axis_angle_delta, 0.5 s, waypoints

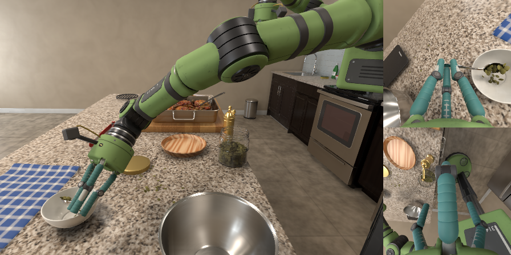R 414 1 404, 0 0 -100, 0 -100 0, 102. L 395 714 110, -25 77 -59, 95 32 2, 15. Camera 17 795 403, 65 -67 -36, -72 -69 1

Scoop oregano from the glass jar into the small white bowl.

right position: 0.0 0.0 0.0
left position: 2.5 1.1 2.8; rotation: 0.60 0.49 -0.63 42.3; gripper: 0.0
